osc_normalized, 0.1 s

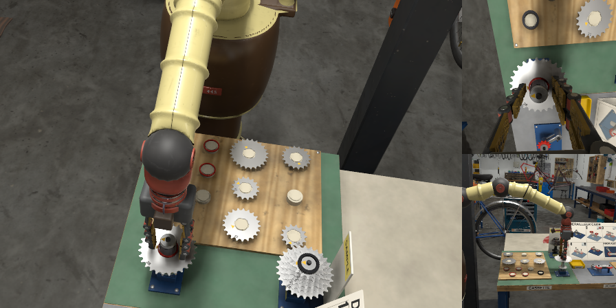R 823 -30 127, 0 0 -100, 5 100 0, 51. Base. Camera 1315 48 1023, -64 2 -77, -8 99 10

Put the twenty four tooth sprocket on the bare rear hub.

[-0.004, 0.000, 0.058, 0.000, 0.000, 0.000, 0.23, 0.000, 0.000, 0.000]
